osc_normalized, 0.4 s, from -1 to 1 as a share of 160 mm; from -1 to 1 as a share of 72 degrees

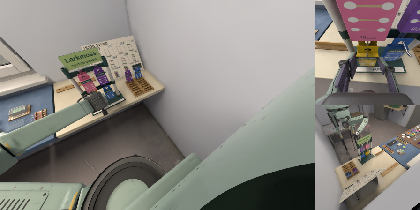R 788 21 104, 77 4 -64, 7 -100 1, 57. Base. Camera 220 -42 591, 53 -35 -77, -56 -83 0

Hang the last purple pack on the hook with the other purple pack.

[-0.203, -0.097, 0.014, 0.002, 0.003, -0.004, -0.05, 0.000, 0.000, 0.000]
